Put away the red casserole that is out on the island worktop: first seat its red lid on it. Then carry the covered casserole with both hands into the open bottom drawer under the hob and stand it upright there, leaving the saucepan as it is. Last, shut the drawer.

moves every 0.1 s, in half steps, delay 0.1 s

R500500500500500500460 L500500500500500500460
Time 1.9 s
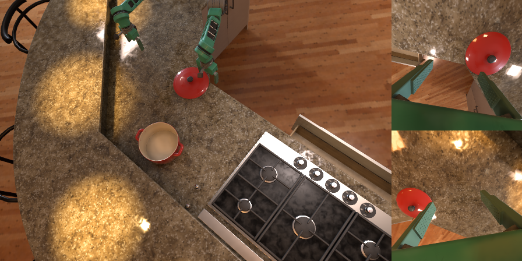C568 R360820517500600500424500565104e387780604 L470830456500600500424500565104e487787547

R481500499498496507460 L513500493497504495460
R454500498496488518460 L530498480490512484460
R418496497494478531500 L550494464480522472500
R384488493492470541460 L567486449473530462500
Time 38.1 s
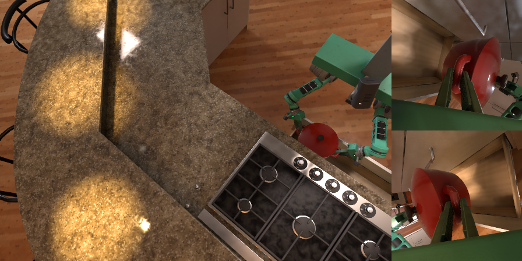C568 R617949408526569433445568548017e677924503 L667949366429569515444432548017e749925440

R524570473 L522572475
R525582471 L524586473
R527584468 L525588471
R527586468 L525592471
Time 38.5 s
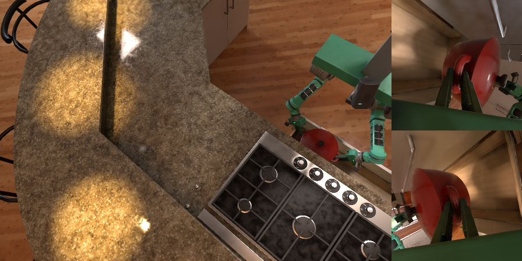C568 R622967403525569433444568548017e676926509 L672966361429569516444432548017e744928441

R527586468 L525592471
R527584468 L525592471
R527584468 L525592471
R526584466 L525592471
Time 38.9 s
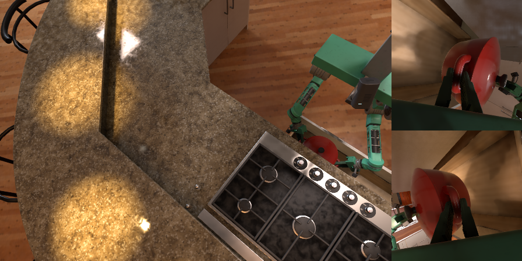C568 R628988397525569433445568549017e670930514 L677988355429569516445432548017e738933438

R526584466 L523592471
R525586469 L524594473
R523584471 L521594478
R520588474 L518596481
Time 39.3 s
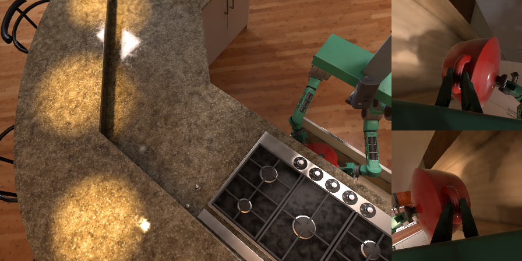C568 R634999391525569432445568549017e662935513 L683999349429569516445432548017e734938430

R517590477 L514598484
R511588480 L510598489
R508588481 L506600492
R504588484 L503600497
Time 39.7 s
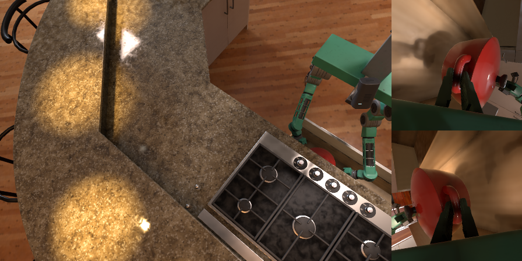C568 R637999388525569432445568549017e655940507 L686999345429569516445432549017e732943420

R501590487 L502600501
R499582490 L501592504
R499572490 L500582506
R497550490 L499560504
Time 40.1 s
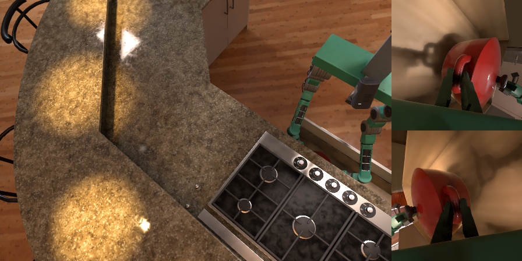C568 R637999387526569432445568549017e650946496 L686999345429569515445432548017e732947408

R497528490 L497538505
R499508490 L497516505
L500502506
R500488492
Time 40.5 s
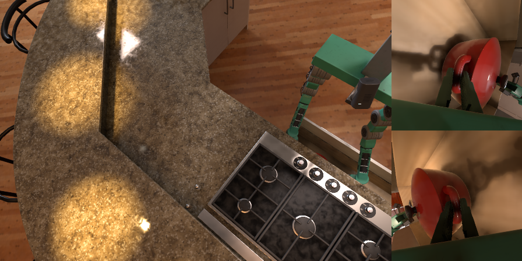C568 R637999387526569433445568549017e647948489 L686999345429569515444432548017e732948400

hold
L497496505
R499492488 L497500503
R499496488 L497506503
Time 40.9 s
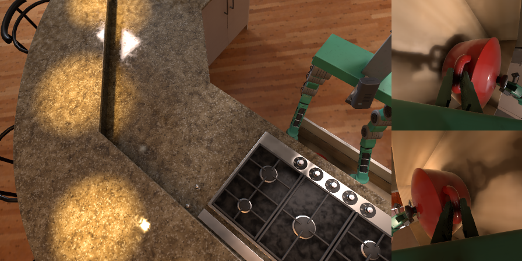C568 R637999388526570433445568549017e647948489 L686999345429569515444432548017e732948400

R499500490 L499508504
R499498490 L499508504
R499500490 L500508506
R497490497500500500500 L500490494500500500500
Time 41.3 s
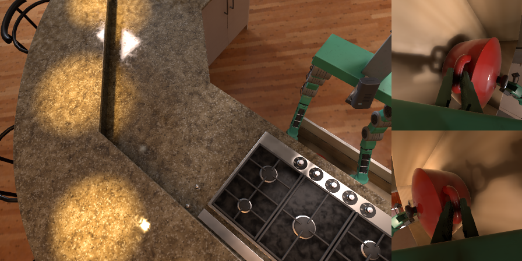C568 R637999387526569433444568548017e646948487 L686999345429568515445432548017e732948397

R499490496500500500500
hold
hold
hold
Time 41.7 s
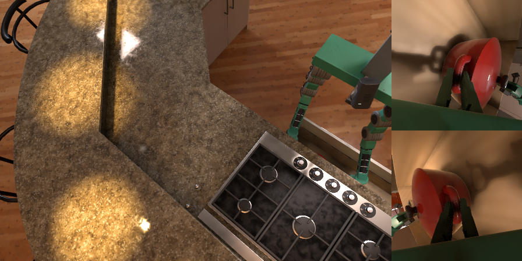C568 R637999387526569433445568549017e646948488 L686999345429569515445432548017e732948397

hold
R498494492498498501500 L500494494
R499508490498498501510 L497504495498500501510
R500508492498498501509 L497504497500500500509
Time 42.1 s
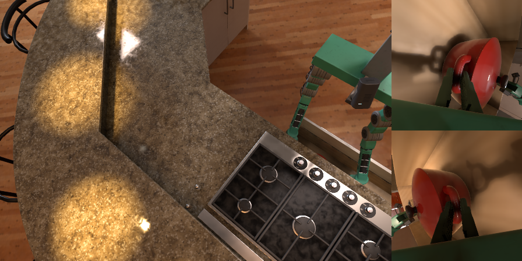C568 R637999387526569432445568548017e646948487 L686999344429569515445432548017e732948397

hold
hold
hold
hold
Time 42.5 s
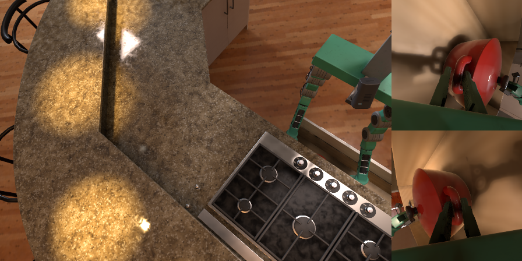C568 R637999385526568432444568547022e645948486 L686999343429569515445432548026e732948396

L500502506
hold
R503500503 L502498506
R498484515 L516482500
R490462525 L530460496
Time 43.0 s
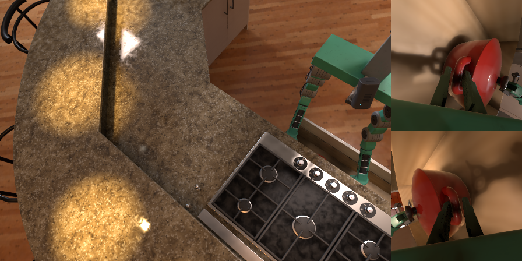C568 R636999386526569432444568547025e645948486 L686999343429569515444432548025e732948397

R493440529 L532432498501502496500
R498422517 L527412509500504492500
R500414506 L524402512499504490500
R498410501 L521398509501504489500
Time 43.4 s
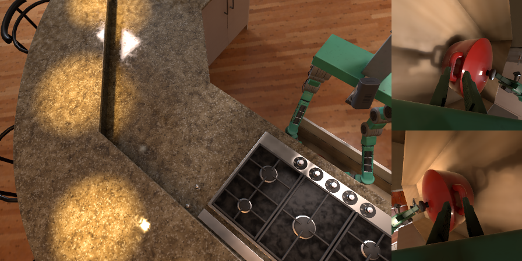C568 R635999389526569432444568547026e651945496 L692999343431571515443434549026e732947408

R498410499 L520398505502504491500
R499410498 L524398506500504492500
R500412500 L530404513501506489500
R500412500 L536404519501506489500
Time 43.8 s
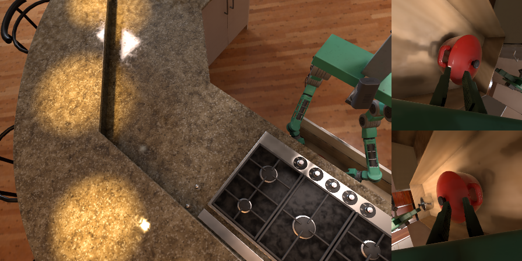C568 R634999389526569432444568548026e656941505 L697999344437576516439439551026e730942421

R500418500 L547414529501506487500
R499422498 L559424536500506485500
R500434500 L569440544502506485500
R500444500 L580454551502506485500
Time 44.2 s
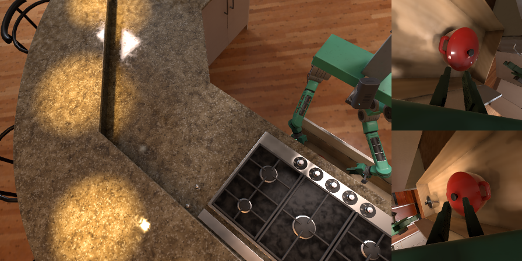C568 R634999389526569432444568548026e659937511 L707999349446582518435446554026e728937430

R500458500 L588474558502508485500
R499466498 L593486562500508484500
R499476498 L591496563500506484500
R499478498 L591502563502506483500
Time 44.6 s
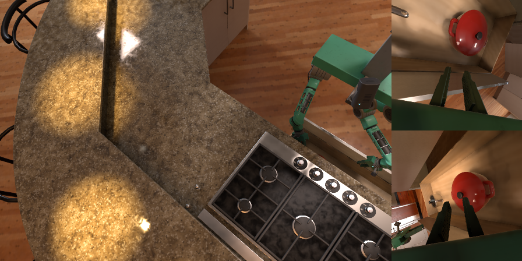C568 R634999389526569432444568548026e660934513 L725999361456588519432453557026e719932435

R500480500 L591504563502506485500
R499480498 L593506562502508485500
R499482498 L585524556502508485500
R500484500 L574546547500506485500
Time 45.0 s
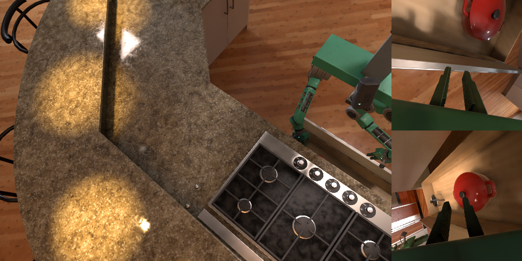C568 R634998389526569432444568547026e660934513 L745999373466592521430461560026e707931433

R500490500 L543572528501504489500
L515590509
L498580499
L495558497
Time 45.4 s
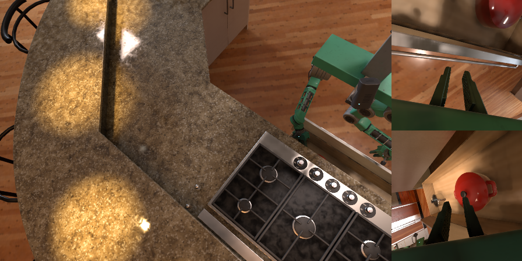C568 R634996389526569432444568547026e661933514 L755999379473594522429465561026e704935428

R502498499 L498530499
hold
R500500500 L500502500
hold
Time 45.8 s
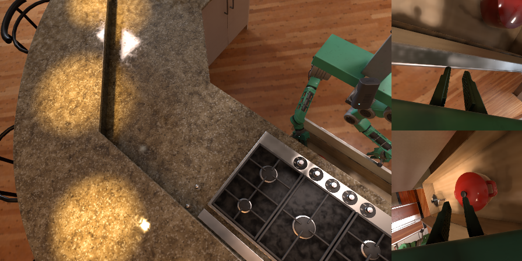C568 R634996389526569432444568547026e661933514 L754999379474594522429465561026e706936428

L499500498
L491498488498500501500
L479498477497498503500
L471500468497498503500
